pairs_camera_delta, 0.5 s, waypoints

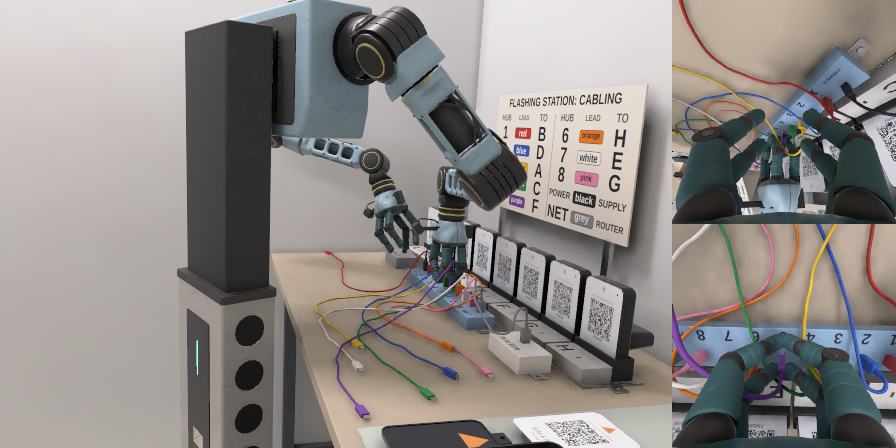R 252 122 1301, -6 99 16, -22 -17 96, 0, tips 19 -5 129, 19 4 130, -19 6 130, -19 -12 130. L 166 48 1409, 30 93 -22, 75 -9 65, 38, tips 18 27 131, 19 -27 131, -19 -27 131, -19 27 131. Base. Camera 407, 3 -98 -18

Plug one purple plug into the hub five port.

R: position x=-1 y=+13 z=+2 rotation rx=-0.1 ry=-0.5 rz=+0.0 thumb thumb_x=+0 thumb_y=+25 thumb_z=-16 index index_x=+0 index_y=-36 index_z=-30 middle middle_x=+0 middle_y=-37 middle_z=-30 ring ring_x=+0 ring_y=+38 ring_z=-28 | L: rotation rx=+0.0 ry=+0.0 rz=+0.1 thumb thumb_x=+0 thumb_y=+0 thumb_z=+0 index index_x=+0 index_y=+1 index_z=+0 middle middle_x=+0 middle_y=+0 middle_z=+0 ring ring_x=+0 ring_y=+0 ring_z=+0 | base forward=+0 left=+0 turn_left=+0.0
